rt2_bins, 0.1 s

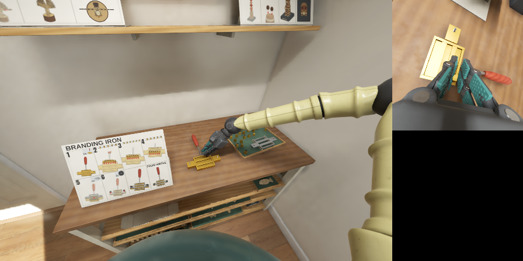R 658 -16 68, -6 55 -84, 92 36 17, 12. Base. Camera 136 6 665, 77 6 -64, 7 -100 0

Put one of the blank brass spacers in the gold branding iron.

0 128 128 125 128 128 128 255 128 128 128
